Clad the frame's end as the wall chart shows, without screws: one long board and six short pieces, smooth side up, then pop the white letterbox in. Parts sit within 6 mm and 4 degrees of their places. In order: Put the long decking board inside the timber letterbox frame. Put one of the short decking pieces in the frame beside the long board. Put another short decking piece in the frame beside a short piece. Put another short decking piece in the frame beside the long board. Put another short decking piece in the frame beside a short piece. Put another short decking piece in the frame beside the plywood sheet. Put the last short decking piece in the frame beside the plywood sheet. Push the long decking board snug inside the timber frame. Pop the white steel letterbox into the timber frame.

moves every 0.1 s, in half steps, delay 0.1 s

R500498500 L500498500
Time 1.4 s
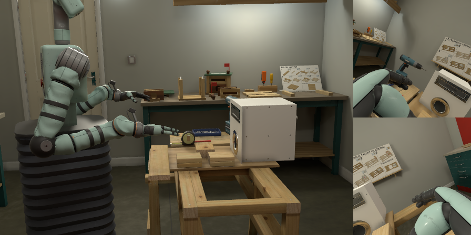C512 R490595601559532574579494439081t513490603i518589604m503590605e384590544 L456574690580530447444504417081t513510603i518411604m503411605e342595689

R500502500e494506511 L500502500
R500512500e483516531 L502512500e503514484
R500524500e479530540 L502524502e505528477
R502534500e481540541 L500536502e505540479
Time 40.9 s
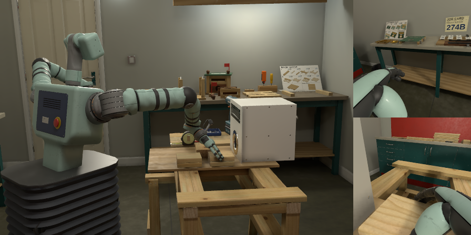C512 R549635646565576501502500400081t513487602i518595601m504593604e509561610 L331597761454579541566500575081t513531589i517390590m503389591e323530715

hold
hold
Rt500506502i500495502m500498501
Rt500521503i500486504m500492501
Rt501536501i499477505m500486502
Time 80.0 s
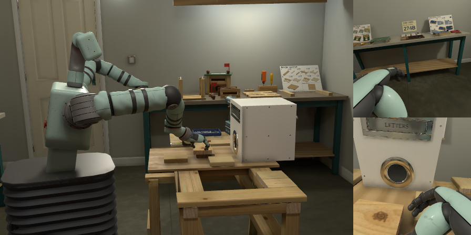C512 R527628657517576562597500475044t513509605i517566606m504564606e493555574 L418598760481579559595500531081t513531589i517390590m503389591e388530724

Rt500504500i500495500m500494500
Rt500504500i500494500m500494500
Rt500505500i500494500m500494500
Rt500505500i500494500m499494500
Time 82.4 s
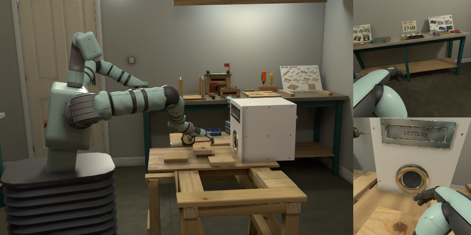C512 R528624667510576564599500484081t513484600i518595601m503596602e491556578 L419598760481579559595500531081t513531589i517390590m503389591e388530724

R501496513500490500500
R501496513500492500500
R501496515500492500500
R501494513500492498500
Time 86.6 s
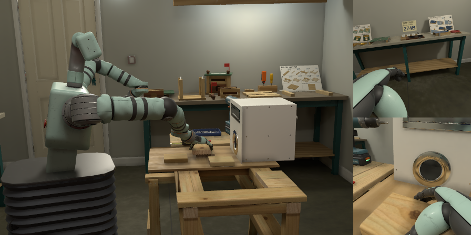C512 R527635675500577564600500500081t513494605i518595601m503594603e489568582 L418597760481579559595500531081t513531589i517390590m503389591e389530724

Rt500521503i499487504m500490502
Rt500523503i499486504
hold
Rt500525502i499485504m501489501
Rt500527502
hold
Rt499528502i499483505m500488502
R499492496
R499482496t500530501i499481505m500486502
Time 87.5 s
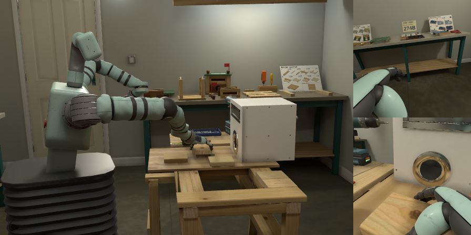C512 R527635675500577564600500500081t513496605i518595601m503595603e489568582 L418598760481579559595500531081t513531589i517390590m503389591e389530724

R496472483500502500500
R492466463500508500500t501532501i499480505m501485502
R486470444500516500500t501533501i499479505
R483478429500526500500t502534500i499478505m501484502
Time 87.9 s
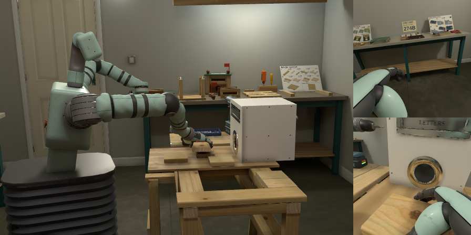C512 R526630670503577564600500495081t512496605i518595601m503595603e491563579 L419598760481579559595500531081t513531589i517390590m503389591e388530724

R482486422500532500500
R484490425500534500500t502537500i499477505m501483502e503466484
R483492427500536500500e496456499
R481492426498536500500t502539499i499475505m501482502e492454507
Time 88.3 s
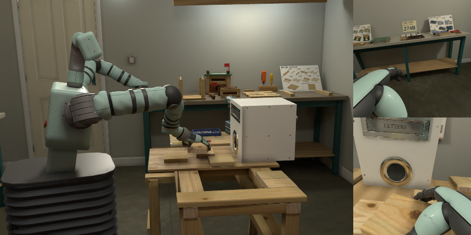C512 R523628653519576562596500471081t513496605i518595601m503595603e493555572 L419597760481579559595500531081t513531589i517390590m503389591e388530724

R482492424498536502500e490456510
R484492425500536502500t502541498i499474505e490462506
R484492423500536500500
R484496425498536500500
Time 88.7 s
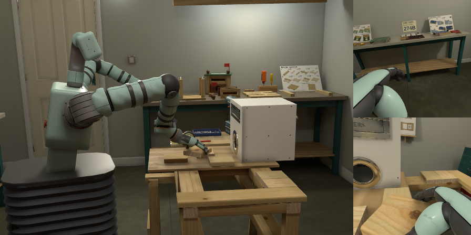C512 R520627637534576555585501447081t513497605i518595601m503595603e492544573 L418598760481579559595500531081t513531589i517390590m503389591e388530724

R483496427498538500500
R483498427498538500500
R483498427498536500500
R483498427500536500500
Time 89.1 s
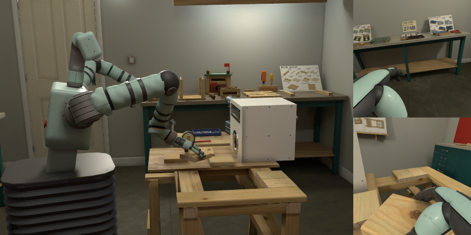C512 R517627621548576543567500426081t513497605i518595601m503595603e491541571 L419598760481579559595500531081t513531589i517390590m503389591e389530724

R483500427500536500500
R485502427500536500500
R486504425500538500500
R485504427498538500500
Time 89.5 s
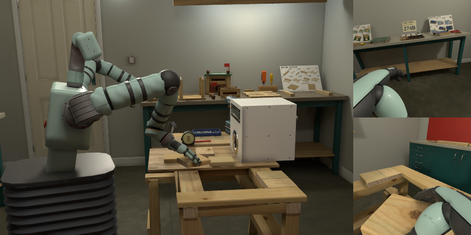C512 R515627605557576530545501411081t513497605i518595601m503595603e492540568 L418598760481579559595500531081t513531589i517390590m503389591e389530724

R483504427498536500500
R484506425500536500500
R486514425500534502500
R486524425500530502500
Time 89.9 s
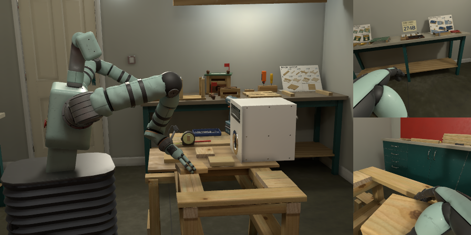C512 R512629588563576513520500402081t513497605i518595601m503595603e494542563 L418598760481579559595500531081t513531589i517390590m503389591e389530724

R488528434500524500500
R490524453498514500500
R493516474498506500500t503540498i498475505m501481502
R496506489
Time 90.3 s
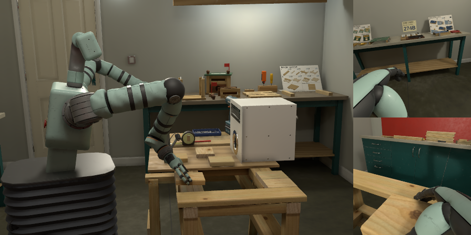C512 R510635576564577503505500400081t513497605i518595601m503595603e496547557 L419597760481579559595500531081t513531589i517390590m503389591e389530724

hold
hold
hold
R498512500500500498500
R496530499503498497500t500540498
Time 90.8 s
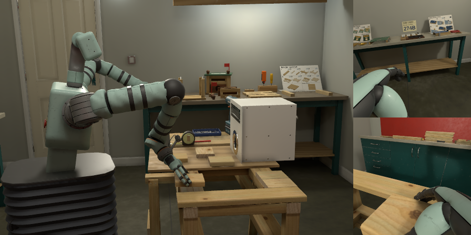C512 R509636575564577503505500400081t514497605i518595601m503595603e496548557 L418598760481579559595500531081t513531589i517390590m503389591e388530724

R496532499
R498526500500500498500
R498514498
hold
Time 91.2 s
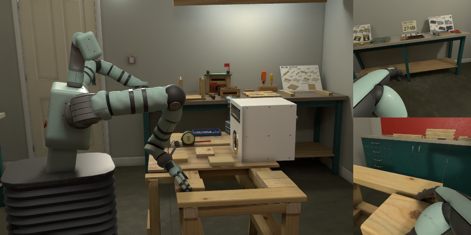C512 R509643576566575504505500400081t514497605i518595601m503595603e496554559 L419598760481579559595500531081t513531589i517390590m503389591e389530724

R498498498
hold
hold
hold
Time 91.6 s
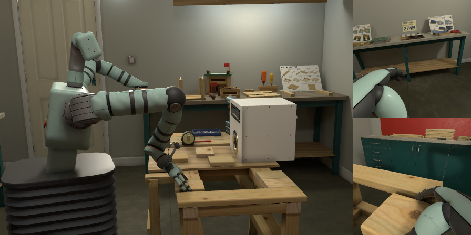C512 R509643576566575504505500400081t513497605i518595601m503595603e497555559 L418598760481579559595500531081t513531589i517390590m503389591e388530724

Rt500520502i499488504m501491502
Rt500499500i500500501m500500501
Ri500501499m500501499
Rt500499500i500501499m500501499
Ri500503498m500502498
Rt500499500i500505497m500503498
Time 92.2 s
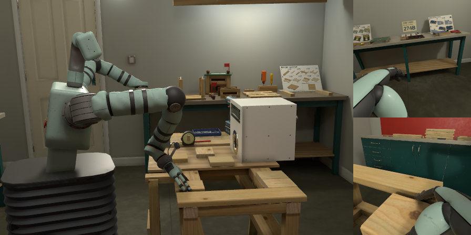C512 R509643576566575504505500400081t513493604i518597601m503597602e496554559 L418597760481579559595500531081t513531589i517390590m503389591e389530724

Rt500498499i500505495m500503497
Ri500505494m500501499
Rt500496498i500501497m500498501
Rt500493497i500498501m500497502
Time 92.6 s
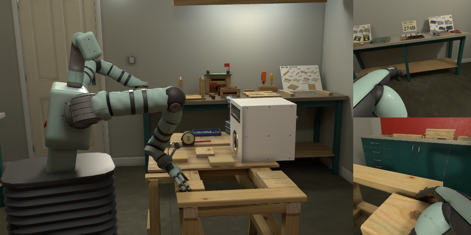C512 R509643576566575504505500400081t513492604i518601596m503599600e497555559 L419598760481579559595500531081t513531589i517390590m503389591e389530724

R498496498498500500500t500493497i500496504m500497502
R500494498492500500500i500495504
R500492498488500499500i500495503
R500492498484500499500
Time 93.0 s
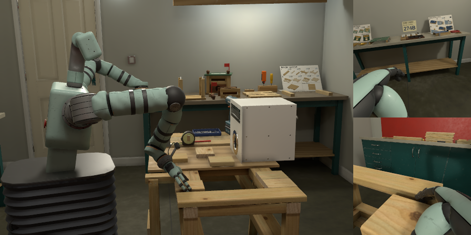C512 R509643576566575501506496400081t513485601i518597600m503596602e496554561 L418597760481579559595500531081t513531589i517390590m503389591e389530724

R500492498482500498500
R501492496484500499500
R501492496484500501500e496506520
R501492496484500501500
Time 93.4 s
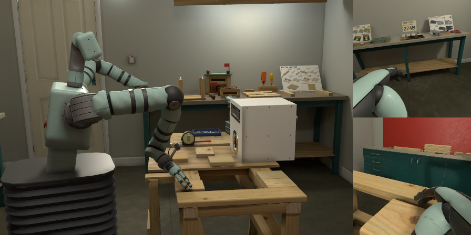C512 R510642575566574491506483402081t513484601i518595601m503596602e495554567 L418598760481579559595500531081t513531589i517390590m503389591e389530724

R500494490488500499500
R500496480492500498500
R500498471
R501498469
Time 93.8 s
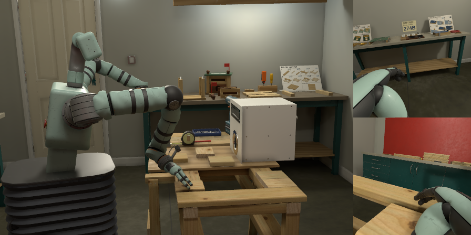C512 R510641572567573485506475403081t513484600i518595601m503596602e494555569 L418598760481579559595500531081t513531589i517390590m503389591e388530724

R499498477t499500500
R498498489
hold
hold
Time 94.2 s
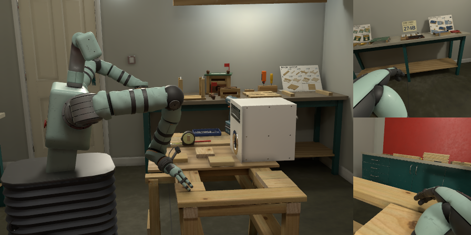C512 R510641569567573485506475403081t513484600i518595601m503596602e495554566 L418598760481579559595500531081t513531589i517390590m503389591e388530724

hold
R499482504t500497498i500503498m500502498
R499462512500502500500
R502442521500500500500
R506432530500496500500
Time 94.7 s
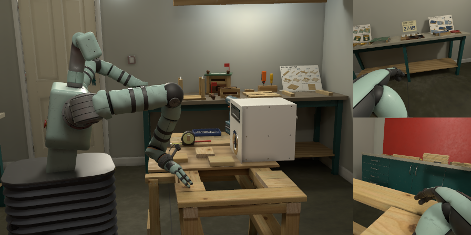C512 R510637570566573485505475403081t513482599i518596600m503597601e495551567 L419597760481579559595500531081t513531589i517390590m503389591e388530724

R511444552502484502500
R515464571503472505500
R518480578503466505500
R518488578505464503500e492492517
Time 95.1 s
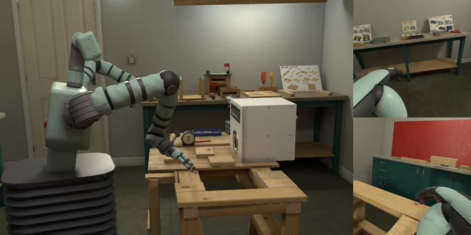C512 R513626582566575493517476404081t513481598i518598599m503598600e491540570 L418598760481579559595500531081t513531589i517390590m503389591e388530724

R518490576505464503500
R517492573505464505500
R516492575505464505500
R518492576505464505500
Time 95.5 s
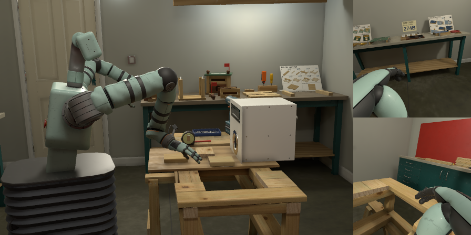C512 R517624600563577513543480412081t513481598i518598599m503598600e489538574 L419598760481579559595500531081t513531589i517390590m503389591e389530724

R518494576507464506500
R518494576507464506500
R518496576505462503500
R516498575505462503500
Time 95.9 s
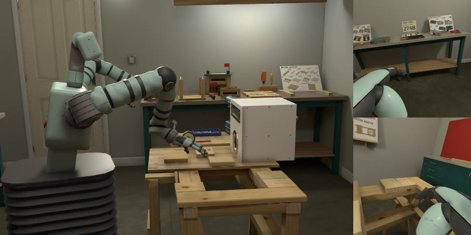C512 R521623618553579531565485425081t513481598i518598599m503598600e489538576 L418598760481579559595500531081t513531589i517390590m503389591e389530724

R519498574507464506500
R519500574507464506500
R519502574505464505500
R519502574505464505500
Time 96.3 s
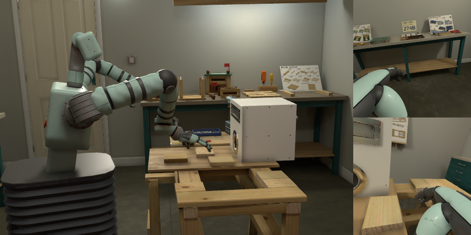C512 R524624636540579546583490445081t513481598i518598599m503598600e490541576 L418598760481579559595500531081t513531589i517390590m503389591e388530724

R521502574507462506500
R520504576507462506500
R520504576507464506500
R520506576507464504500
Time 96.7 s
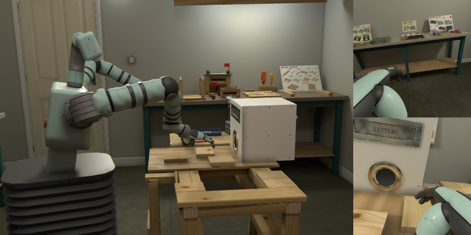C512 R528625654522579557595495470081t513481598i518598599m503598600e491548577 L418598760481579559595500531081t513531589i517390590m503389591e388530724

R520508576505466503500
R519510574505472503500
R512510558505482503500
R508510537504490501500
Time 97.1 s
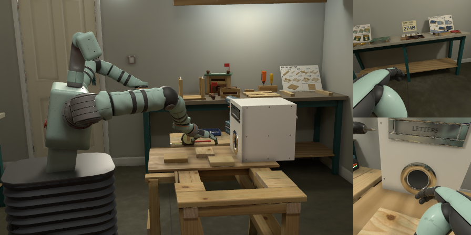C512 R532627672504578563600499494081t513481598i518598599m503598600e489558582 L419598760481579559595500531081t513531589i517390590m503389591e388530724

R505504515
R500500500502498500500
hold
hold
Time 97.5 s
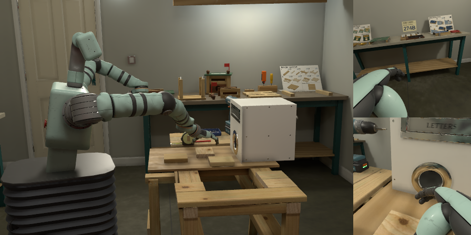C512 R534629677501577564600500499081t513481598i518598599m503598600e487563586 L418598760481579559595500531081t513531589i517390590m503389591e388530724

R498510498
R497524497
R497534497
R497538497
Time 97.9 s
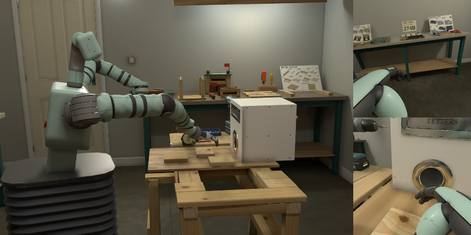C512 R533632677500577564600500499081t513481598i518598599m503598600e487565586 L418598760481579559595500531081t513531589i517390590m503389591e388530724

R497532497500500498500
R497522495
R497510495
hold
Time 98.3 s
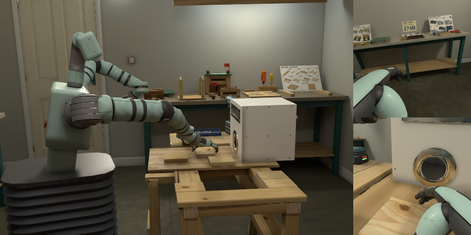C512 R533639677501577564600500499081t513481598i518598599m503598600e485572588 L419598760481579559595500531081t513531589i517390590m503389591e388530724

R498496498
hold
hold
hold
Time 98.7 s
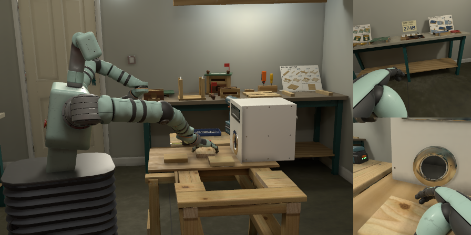C512 R533640677501577564600500499081t513481598i518598599m503598600e485572588 L418598760481579559595500531081t513531589i517390590m503389591e388530724

R497498495
R497502495
R498504498
R498504498
R497502495
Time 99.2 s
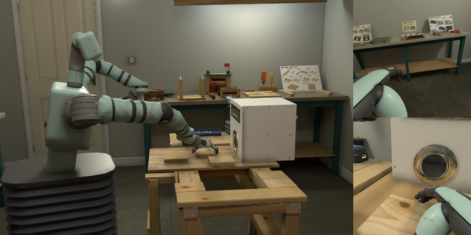C512 R533641677501577564600500499081t513481598i518598599m503598600e485573588 L418598760481579559595500531081t513531589i517390590m503389591e388530724

R497502495
R499504496
R498504498
R497506497
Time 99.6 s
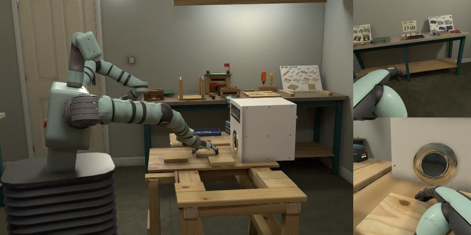C512 R533642677501577564600499499081t513481598i518598599m504598600e484574588 L418597760481579559595500531081t513531589i517390590m503389591e388530724

R497508497
R498498498500500500500m498500501
R498496498500500502500
Rm497500501
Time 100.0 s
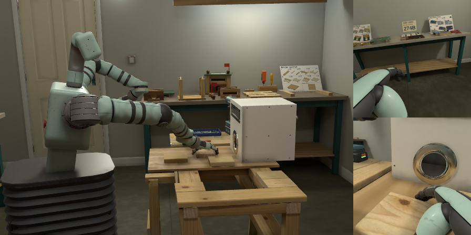C512 R533642677502577564600498499081t513481598i518598599m505598600e484575589 L418598760481579559595500531081t513531589i517390590m503389591e389530724

R497498497
hold
hold
R495498497501498504500
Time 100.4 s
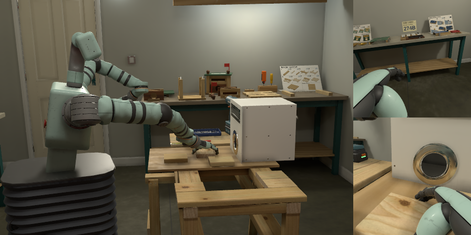C512 R533642677502577564600498499081t513481598i518598599m504598601e484574589 L418597760481579559595500531081t513531589i517390590m503389591e389530724

R491496496503498507500m497499500
R486498497
R484498497m497497501
Rm497496501
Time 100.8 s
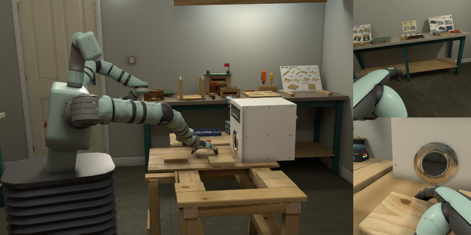C512 R532642677500576565600500500081t513481598i518598599m504601599e485574588 L419598760481579559595500531081t513531589i517390590m503389591e389530724

Rm498495502
Rm498495502
Rm498494502
Rt500502501i500498501m499494502
Rt500504503i500496503m500493504
hold
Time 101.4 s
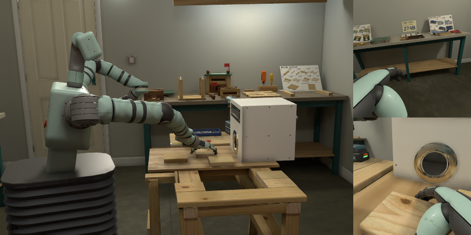C512 R531642677500576565600500500081t513481599i518597599m503599600e485573587 L418597760481579559595500531081t513531589i517390590m503389591e388530724

Ri500502499m500493503
Rt500503501m500492503
Rt500508503m499491503
Ri500501499
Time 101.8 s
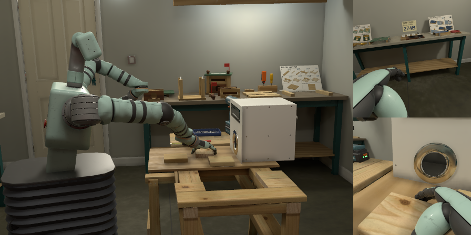C512 R531642677500576565600500499081t513485601i518598599m505596603e485573587 L418597760481579559595500531081t513531589i517390590m503389591e389530724

Rt500504502
Rt500498500m498492502
hold
Rt500513503i500492503
Rt501530504i499483506m498487502
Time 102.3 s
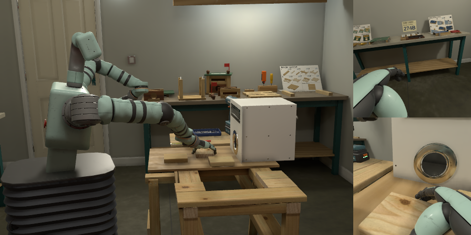C512 R532641677500576565600500499081t513488603i518598599m505595603e485573587 L418597760481579559595500531081t513531589i517390590m503389591e389530724

Rt501542501i499476506m499482502
Ri499478505m499480502
Rt500534500i499477505
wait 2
R495490497
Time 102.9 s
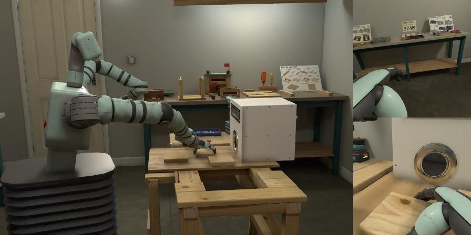C512 R531641677500576565600500500081t513497605i518594601m505594604e485573587 L418597760481579559595500531081t513531589i517390590m503389591e389530724

R493478492
R492460480500502502500
R489450467500508502500
R485458458500520500500
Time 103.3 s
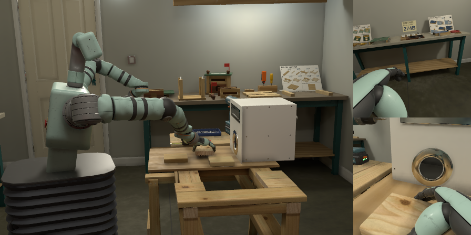C512 R530636674500576565600501498081t512496605i517594601m504594604e488568585 L419598760481579559595500531081t513531589i517390590m503389591e388530724

R481474455500532500500
R483486455500536500500
R485490458500536500500
R484494460500538502500
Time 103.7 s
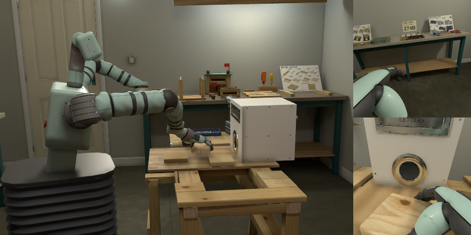C512 R527631665515576563597501475081t512496605i517594601m504594604e490559581 L418597760481579559595500531081t513531589i517390590m503389591e388530724

R482494459498538502500e486476526
R482492459498538500500e481470531
R482492459498538500500e482478527
R484492460500538500500e485486521
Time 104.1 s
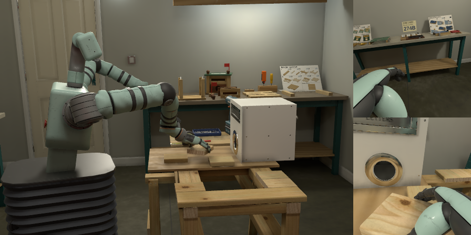C512 R525631657532576556586502449081t512496605i517594601m504594604e487553585 L418598760481579559595500531081t513531589i517390590m503389591e388530724

R484494460500538500500e488494518
R485494458498538500500
R483494455498538500500
R482494451500538500500
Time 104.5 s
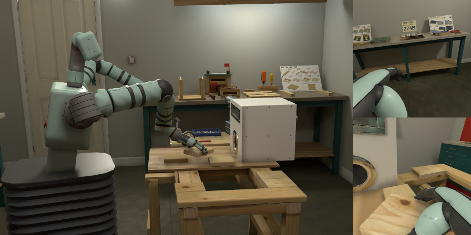C512 R522630648546576545569501427081t512496605i517594601m504594604e485550588 L419598760481579559595500531081t513531589i517390590m503389591e389530724

R480494449500538500500
R479496444500538500500
R477498438500538500500
R475502425498536500500t500535499m501480501
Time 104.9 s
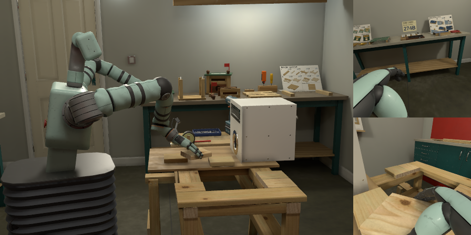C512 R518629636557576531546502411081t512496605i517594601m504594604e484549589 L418598760481579559595500531081t513531589i517390590m503389591e389530724

R474504414498536500500
R471506406500536500500
R470512403500534502500
R469518405498528502500
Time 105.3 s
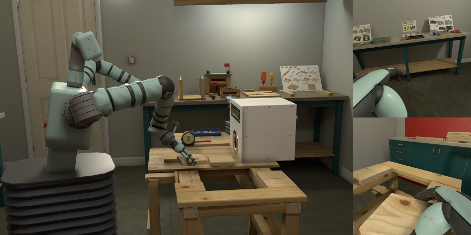C512 R513631617563576515521502402081t511496604i518593601m505593604e487547585 L418598760481579559595500531081t513531589i517390590m503389591e389530724

R474520414498524500500
R480520434500518500500
R487518456500510500500
R493508478
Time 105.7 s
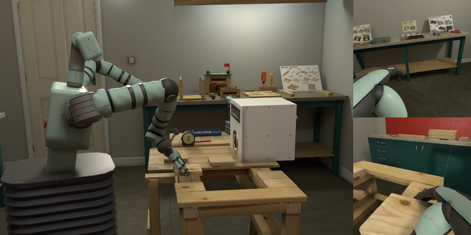C512 R508636601564576506507502400081t511496604i518593601m505594604e491549577 L418597760481579559595500531081t513531589i517390590m503389591e389530724

hold
hold
hold
R500510498496506499500t502535500i499479504m500479502
R502524498494510499500
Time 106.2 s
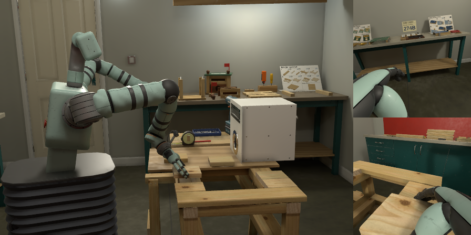C512 R508637599565576505506502400081t511496604i518593601m505593604e491550576 L418598760481579559595500531081t513531589i517390590m503389591e389530724

R502528500
R498526500500502500500
R497514497
hold
